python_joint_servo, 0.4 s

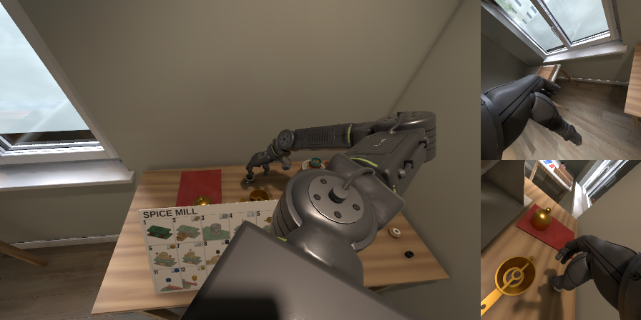R joints 96 115 -128 101 118 -31 -60, 286 -520 1006, 0 0 -100, 92 39 -1, 31, tips 13 18 104, 20 61 105, 5 61 105, -8 34 56, -18 33 50. L joints -11 134 32 119 105 -57 54, 463 225 1388, 0 0 -100, -100 0 0, 81, tips 13 10 103, 18 -89 104, 3 -90 105, -11 -90 102, -24 -88 86. Torso joints 911. Base. Head -59 46. Camera 94 -70 1583, 36 -60 -71, -85 -52 0
right.servo_j([1.668, 2.002, -2.241, 1.771, 2.052, -0.546, -1.055])
right.gripper.move(0.031)
right.move_thumb(0.013, 0.018, 0.104)
right.move_index(0.020, 0.061, 0.105)
right.move_middle(0.005, 0.061, 0.105)
right.move_ring(-0.008, 0.034, 0.056)
right.move_little(-0.018, 0.033, 0.050)
left.servo_j([-0.196, 2.330, 0.565, 2.077, 1.838, -0.993, 0.937])
left.gripper.move(0.081)
left.move_thumb(0.013, 0.010, 0.103)
left.move_index(0.018, -0.089, 0.104)
left.move_middle(0.003, -0.090, 0.105)
left.move_ring(-0.011, -0.090, 0.102)
left.move_little(-0.024, -0.088, 0.086)
torso.move(0.911)
base.move(0.000, 0.000, 0.000)
head.move(-1.022, 0.795)

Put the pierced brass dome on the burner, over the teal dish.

right.servo_j([1.585, 1.658, -2.246, 1.800, 2.133, -0.463, -1.119])
right.move_thumb(0.013, 0.018, 0.105)
right.move_index(0.020, 0.060, 0.105)
right.move_ring(-0.009, 0.034, 0.055)
right.move_little(-0.017, 0.033, 0.050)
left.servo_j([-0.198, 2.330, 0.564, 2.079, 1.835, -0.991, 0.939])
torso.move(0.912)
